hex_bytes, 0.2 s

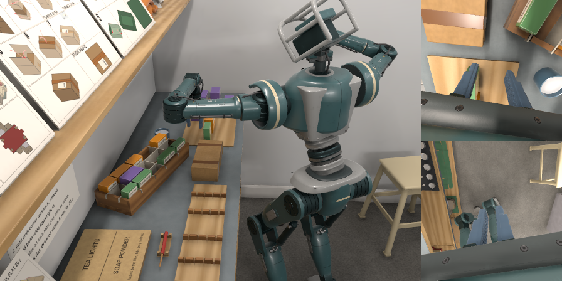R 491 693 1824, 1 100 1, 99 -1 15, 15. L -93 819 1585, 0 100 0, -97 0 24, 45. Base. Camera 943, -1 49 87, 100 3 0

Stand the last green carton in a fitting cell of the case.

800800800800800800DD75EE71D8087F2807722980800800800
